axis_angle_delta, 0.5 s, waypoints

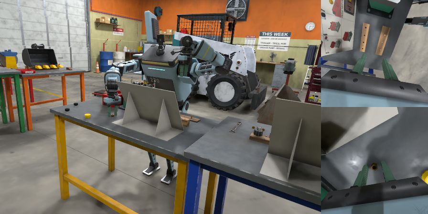R 640 -27 796, 0 0 -100, 97 -23 0, 38. L 382 360 1097, 0 1 -100, -100 0 0, 46. Base. Camera 1659 1010 1269, -81 -52 -27, -55 83 6

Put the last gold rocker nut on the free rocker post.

right position: 0.0 0.0 0.0; rotation: -0.34 -0.45 0.83 0.3; gripper: 0.0
left position: 0.0 0.0 0.0
